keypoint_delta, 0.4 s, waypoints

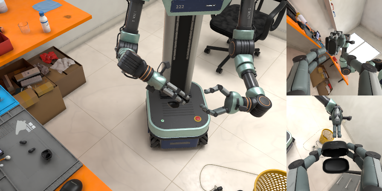R 132 732 662, 79 58 -19, 23 -57 -79, 60, tips 0 -38 145, 12 39 146, -12 39 146. L 235 748 663, -97 -24 -5, 16 -79 60, 42, tips 0 30 145, 12 -29 147, -12 -29 146. Camera 885, -1 74 68, 100 1 0

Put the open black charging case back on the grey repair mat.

R417496488465522487482538522t500516497i500486498m500487498 L531508502501496502499503497t500499500i500500500m500500500
